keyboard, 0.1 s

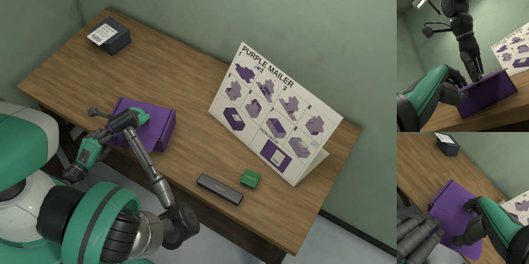R -226 1201 783, -12 99 -4, 26 7 96, 79, tips 17 0 124, 21 94 126, 4 95 125, -13 95 122, -27 94 107. L -285 1211 747, 51 51 69, -19 85 -49, 10, tips 15 -37 123, 22 -61 123, 4 -63 124, -12 -63 121, -28 -65 110. Base. Camera 2103, 0 84 54, 100 0 0

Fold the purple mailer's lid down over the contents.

L> a7 r1 s4 k2 q1 l1 z15 thumb 0 2 0 middle 0 -1 1
